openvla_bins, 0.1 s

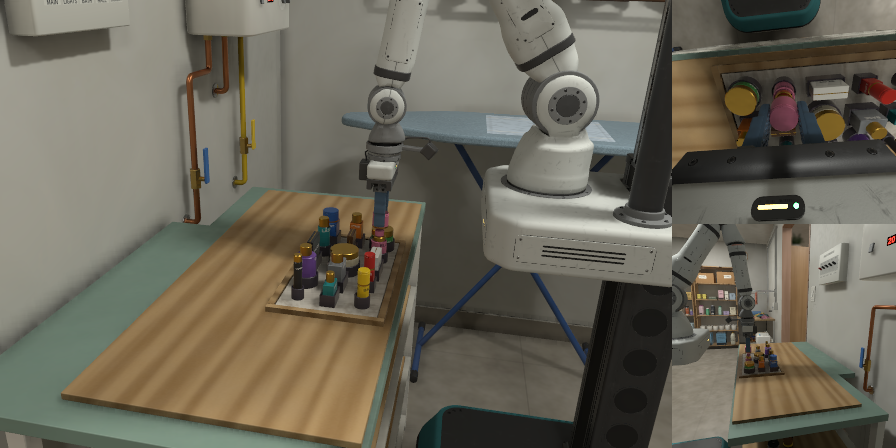R 89 -14 1211, -2 93 37, -21 36 -91, 30. Base. Camera 544, 2 -93 -37

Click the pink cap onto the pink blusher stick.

128 133 130 128 128 128 0 128 128 128
